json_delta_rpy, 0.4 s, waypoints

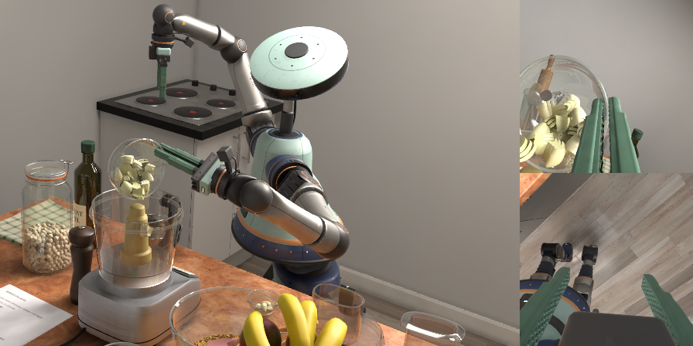R 382 -232 1310, 0 0 -100, 0 -100 0, 80. L 448 502 1376, 78 -59 21, -61 -64 47, 5. Camera 601 1964 1901, -23 -91 -36, -97 21 8

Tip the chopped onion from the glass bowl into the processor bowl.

{"right": {"position": {"x": -0.3, "y": -0.4, "z": 0.0}}, "left": {"position": {"x": -13.9, "y": 20.6, "z": 2.5}, "rotation": {"roll": -13.8, "pitch": -8.3, "yaw": 1.1}, "grip": 0.00}}
